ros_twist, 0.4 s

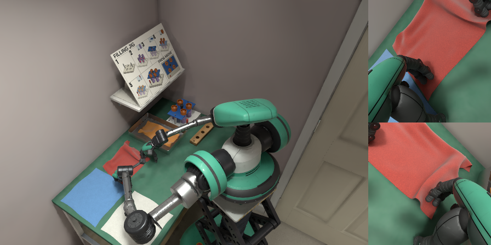R 484 210 21, -14 -3 -99, 88 45 -14, 62, tips 15 8 125, 23 85 125, 6 86 125, -10 40 66, -21 39 59. L 428 392 20, -14 -4 -99, -99 -1 14, 61, tips 15 -9 124, 24 -85 125, 6 -84 125, -10 -40 66, -22 -39 60. Base. Camera -395 659 1273, 56 -44 -70, -61 -79 1

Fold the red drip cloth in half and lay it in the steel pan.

right_twist: {linear: {x: -0.038, y: -0.033, z: 0.000}, angular: {x: -0.02, y: 0.02, z: -0.09}}
right_gripper: {position: 0.062}
right_thumb: {thumb_x: 0.000, thumb_y: 0.000, thumb_z: 0.000}
right_index: {index_x: 0.000, index_y: 0.000, index_z: 0.000}
right_middle: {middle_x: 0.001, middle_y: -0.003, middle_z: 0.001}
right_ring: {ring_x: 0.000, ring_y: 0.000, ring_z: 0.000}
right_little: {little_x: 0.000, little_y: 0.000, little_z: 0.000}
left_twist: {linear: {x: -0.044, y: -0.027, z: 0.001}, angular: {x: -0.01, y: 0.02, z: -0.02}}
left_gripper: {position: 0.061}
left_thumb: {thumb_x: 0.000, thumb_y: 0.000, thumb_z: 0.000}
left_index: {index_x: 0.000, index_y: 0.000, index_z: 0.000}
left_middle: {middle_x: 0.000, middle_y: 0.000, middle_z: 0.000}
left_ring: {ring_x: 0.000, ring_y: 0.000, ring_z: 0.000}
left_little: {little_x: 0.000, little_y: 0.000, little_z: 0.000}
cmd_vel: {linear: {x: 0.000, y: 0.000}, angular: {z: 0.000}}
